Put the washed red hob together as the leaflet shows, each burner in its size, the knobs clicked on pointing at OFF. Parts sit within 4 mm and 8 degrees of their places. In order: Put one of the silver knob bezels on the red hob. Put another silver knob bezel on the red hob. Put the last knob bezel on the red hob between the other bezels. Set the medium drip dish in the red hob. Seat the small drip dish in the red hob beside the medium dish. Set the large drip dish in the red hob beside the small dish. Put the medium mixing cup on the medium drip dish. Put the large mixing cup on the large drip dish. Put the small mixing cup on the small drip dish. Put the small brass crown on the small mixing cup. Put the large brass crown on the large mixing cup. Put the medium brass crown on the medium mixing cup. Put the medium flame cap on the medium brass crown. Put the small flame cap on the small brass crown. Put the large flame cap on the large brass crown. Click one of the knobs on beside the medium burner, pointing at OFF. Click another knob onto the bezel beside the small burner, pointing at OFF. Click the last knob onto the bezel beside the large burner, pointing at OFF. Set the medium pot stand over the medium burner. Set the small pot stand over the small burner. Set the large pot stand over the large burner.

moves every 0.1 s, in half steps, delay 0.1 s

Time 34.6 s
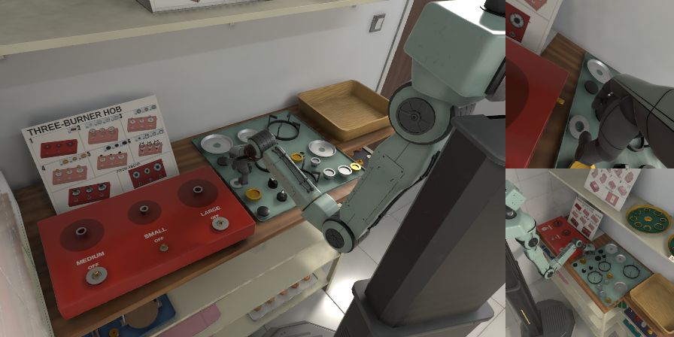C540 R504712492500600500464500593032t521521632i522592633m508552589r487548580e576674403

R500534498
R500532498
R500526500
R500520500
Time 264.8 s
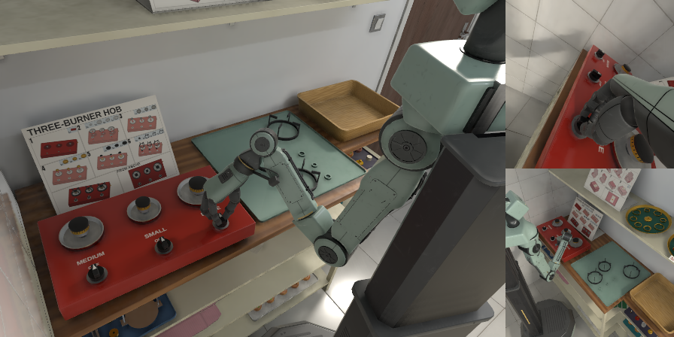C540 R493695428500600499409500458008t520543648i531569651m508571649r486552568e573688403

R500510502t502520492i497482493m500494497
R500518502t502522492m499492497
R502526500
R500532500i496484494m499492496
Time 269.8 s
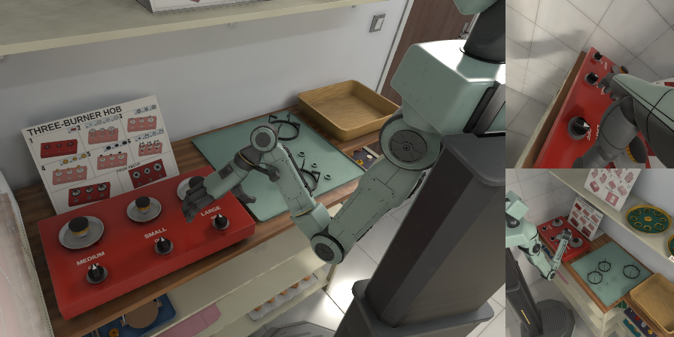C540 R493691428500600500409500458115t520456626i527655626m505655627r484652625e571688404

R517480517500512500500t500508508i500491508m500489510r500491508
R530488530500518500500t500510509i500490509m500488509r500489509
R542502542500524500500t500511509i500489509m500492506r500489509
R551510549500530498500t500511507m500495504r500496504
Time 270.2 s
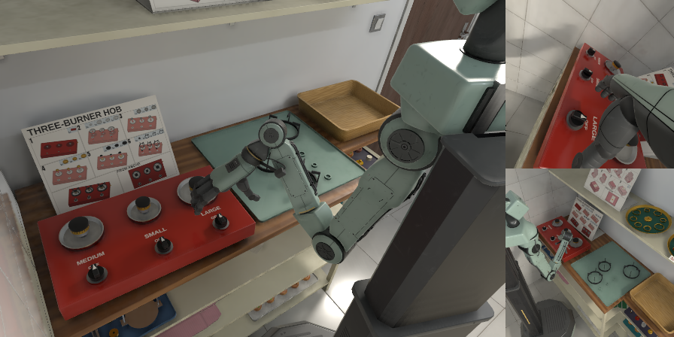C540 R498689433499600500405499468115t519466635i527645636m505642639r484644633e572688405

R553510555500532498500i500495504m500496503r500496503
R553512557502534500500t500504503i500498501m500499500r500498502
R553512557502534500500t500509504i500489504m500494502
R555514555502534498500t500492495i500498501m500499501
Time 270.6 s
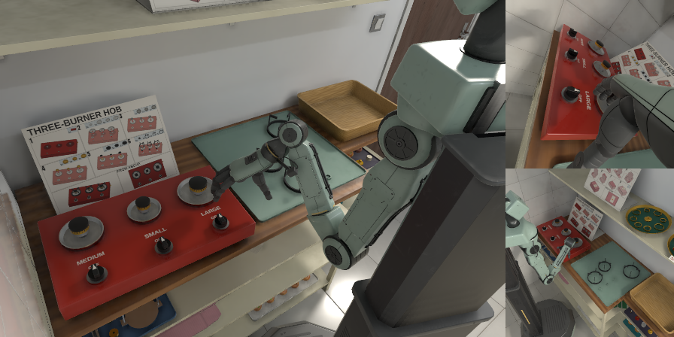C540 R510691445499600499400499493115t519476641i527638641m505638642r484639638e579689401

R555514555502534498500t500494496
R555512557502534500500t500497498
R555512557502534500500t500516506i500494502m500496501
R555512557500534498500t500501501i500501500m500501500
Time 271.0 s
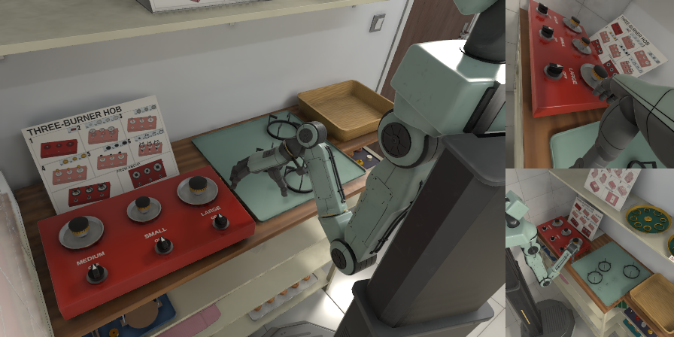C540 R522694458499600500402499519115t519474640i527636642m505637643r484638638e584690397

R553512557500534498500t500502501i500499500m500499500
R553514557502534498500t500494498i500504499m500503500
R555514557502534498500
R555512557502534498500m500501500
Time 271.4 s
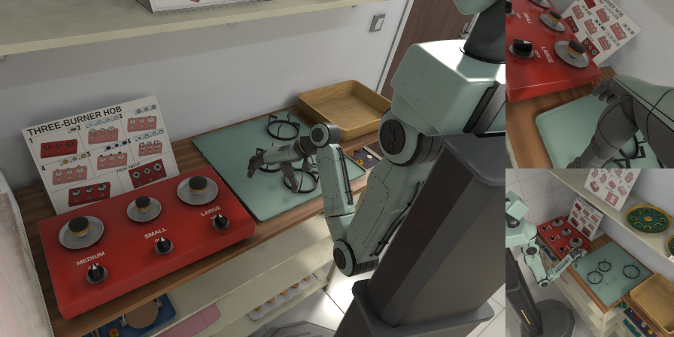C540 R534697471499600500410499544115t519477641i527636642m505637643r484638638e585690395

R555512557502534498500
R555514557502534498500
R553512557502534500500
R553512557502534500500
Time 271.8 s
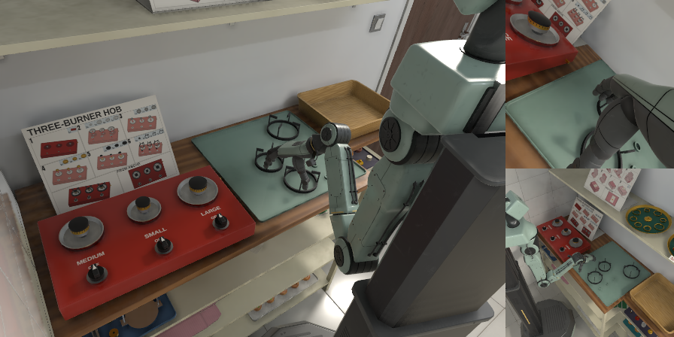C540 R547700483499600500425499566115t520476641i527637642m505637643r484638638e586690396

R553512557502534498500
R551512553502532498500
R545510548502528498500
R536508538502522498500
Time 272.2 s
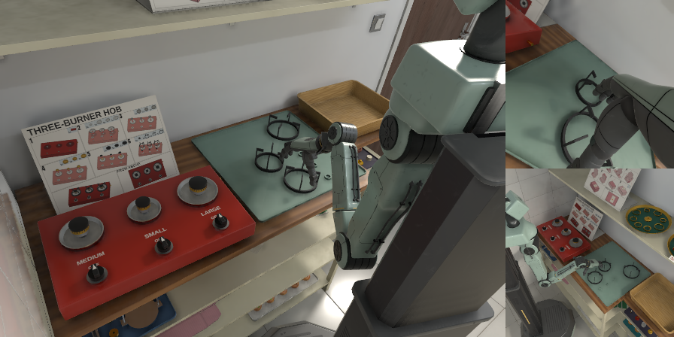C540 R558702495499600500444499583115t519476641i527637642m505637643r484638638e586689399

R526506529502518500500
R513502515
hold
R500500500500500498500
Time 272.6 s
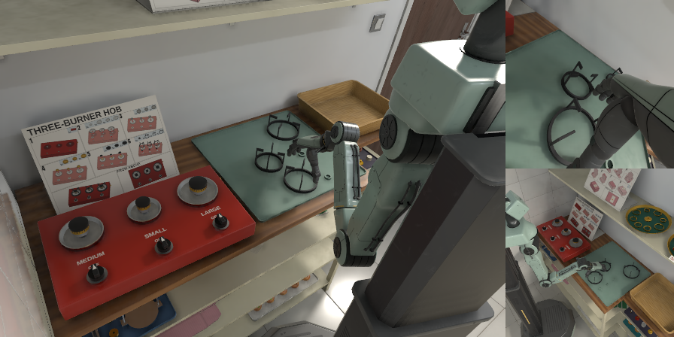C540 R563703500499600501453498588115t519476641i527637642m505637643r484638638e586689401

hold
hold
R500516500500498500500
R500532500500496500500
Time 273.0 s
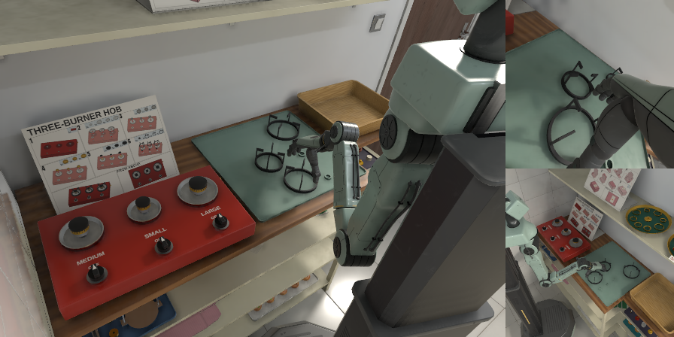C540 R563704500500600501453499588115t519476641i527637642m505637643r484638638e586689401

R500546500
R500550500
R500544500
R500534500
